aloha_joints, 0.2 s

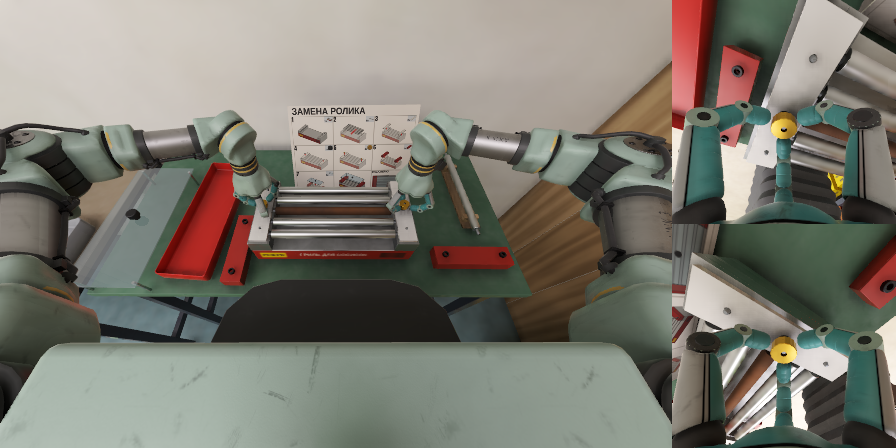R joints 82 40 -94 102 -128 98 30, 492 -198 134, 0 1 -100, -100 -5 0, 34, tips 0 -25 132, 22 12 132, -21 12 132. L joints 84 41 -98 102 -126 95 -5, 493 212 134, 0 1 -100, 79 -61 0, 33, tips 0 25 132, 22 -12 133, -21 -13 133. Torso joints 437. Base. Head 0 57. Camera 97 0 659, 54 0 -84, 0 -100 0
[1.472, 0.723, -1.715, 1.784, -2.198, 1.658, -0.080, 0.23, 0.000, 0.025, 0.132, 0.022, -0.012, 0.133, -0.021, -0.013, 0.133, 1.425, 0.704, -1.647, 1.783, -2.234, 1.705, 0.521, 0.24, 0.000, -0.025, 0.132, 0.022, 0.012, 0.132, -0.021, 0.012, 0.132, 0.437, 0.000, 0.000, 0.000, -0.001, 0.999]

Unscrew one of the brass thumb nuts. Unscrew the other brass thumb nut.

[1.517, 0.718, -1.787, 1.785, -2.149, 1.592, -0.701, 0.24, 0.000, 0.024, 0.132, 0.021, -0.012, 0.132, -0.021, -0.013, 0.133, 1.353, 0.701, -1.543, 1.782, -2.324, 1.803, 1.133, 0.23, 0.000, -0.025, 0.132, 0.022, 0.012, 0.132, -0.022, 0.012, 0.132, 0.438, 0.000, 0.000, 0.000, -0.002, 0.998]
